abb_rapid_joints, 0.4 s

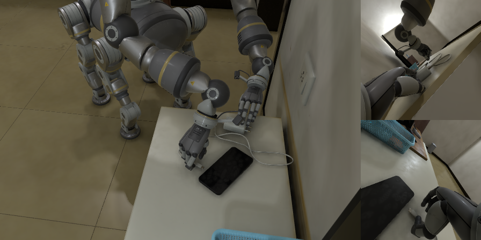R joints 72 13 -32 67 -16 -84 101, 730 -235 13, 0 0 -100, 30 -95 0, 13, tips 14 22 90, 14 58 91, 5 36 63, -8 34 55, -17 33 50. L joints 61 14 -34 61 -66 33 70, 668 4 -7, 27 -47 -84, -43 72 -54, 35, tips 20 -59 83, 17 -105 96, 2 -108 98, -14 -93 101, -24 -87 86. Torso joints 11. Camera 1138 -594 704, -58 43 -70, 60 80 0
T_ROB_R: MoveAbsJ [72.0,12.6,-31.5,66.6,-15.8,-84.2,101.1], vmax, fine, tool0;
T_ROB_R: g_MoveTo 13.0;
T_ROB_R: Set_thumb [13.9,21.6,90.3];
T_ROB_R: Set_index [14.4,57.9,91.2];
T_ROB_R: Set_middle [5.3,36.4,62.5];
T_ROB_R: Set_ring [-8.3,34.1,55.2];
T_ROB_R: Set_little [-17.3,32.9,50.0];
T_ROB_L: MoveAbsJ [60.6,13.8,-33.6,61.4,-66.1,33.4,69.8], vmax, fine, tool0;
T_ROB_L: g_MoveTo 35.0;
T_ROB_L: Set_thumb [20.0,-58.5,82.7];
T_ROB_L: Set_index [16.5,-104.7,96.1];
T_ROB_L: Set_middle [2.4,-107.6,97.9];
T_ROB_L: Set_ring [-14.0,-92.9,101.3];
T_ROB_L: Set_little [-24.4,-86.7,86.2];
Set_torso [11.2];

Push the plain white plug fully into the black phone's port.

T_ROB_R: MoveAbsJ [72.7,11.5,-31.7,62.7,-16.4,-81.5,102.2], vmax, fine, tool0;
T_ROB_R: g_MoveTo 13.5;
T_ROB_R: Set_thumb [13.9,21.5,90.3];
T_ROB_R: Set_index [13.6,57.2,91.6];
T_ROB_R: Set_middle [4.5,36.4,62.1];
T_ROB_R: Set_ring [-8.3,34.1,54.9];
T_ROB_R: Set_little [-16.9,32.9,50.2];
T_ROB_L: MoveAbsJ [61.8,13.4,-35.6,58.0,-68.2,32.2,70.8], vmax, fine, tool0;
T_ROB_L: g_MoveTo 19.4;
T_ROB_L: Set_thumb [19.9,-48.3,90.6];
T_ROB_L: Set_index [17.7,-89.0,104.3];
T_ROB_L: Set_middle [3.5,-89.6,105.1];
T_ROB_L: Set_ring [-10.6,-90.1,102.1];
T_ROB_L: Set_little [-23.6,-87.9,85.8];
Set_torso [9.7];
